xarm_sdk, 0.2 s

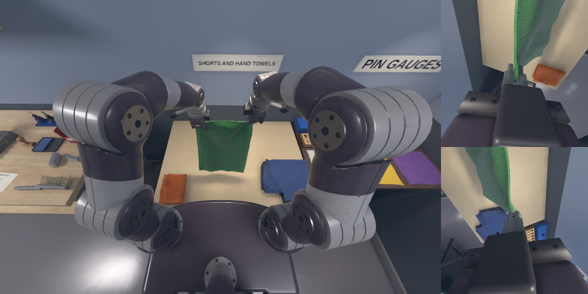R 458 -131 1235, 31 -1 -95, 95 -2 31, 2. L 465 86 1198, 32 -1 -95, -95 2 -32, 7. Base. Head 0 56. Camera 14 0 1695, 56 0 -83, 0 -100 0
right.set_servo_cartesian([457.7, -131.3, 1234.8, 161.9, 0.0, 89.0])
right.set_gripper_position(16)
left.set_servo_cartesian([464.9, 86.2, 1198.4, -161.6, -0.3, -91.3])
left.set_gripper_position(67)
base.move(0.0, 0.0, 0.0)
head.move(0.1, 56.1)

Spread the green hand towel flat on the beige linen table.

right.set_servo_cartesian([459.6, -130.9, 1234.6, 162.0, 0.0, 88.9])
right.set_gripper_position(0)
left.set_servo_cartesian([466.7, 86.6, 1197.9, -161.7, -0.3, -91.4])
left.set_gripper_position(53)
base.move(28.7, 1.9, -0.4)
